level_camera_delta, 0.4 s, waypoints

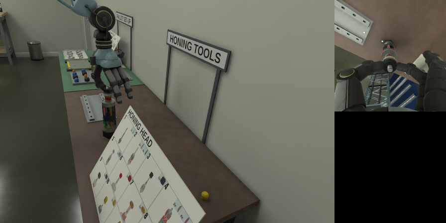R -218 356 788, 4 100 -3, 83 -5 -56, 28, tips 0 -27 157, 30 95 176, 0 23 160, -30 95 176. Camera 580, 4 48 88, 100 -9 0

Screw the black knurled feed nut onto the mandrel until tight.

R498500500500587499485t500505498i500500500m500488495r500500500
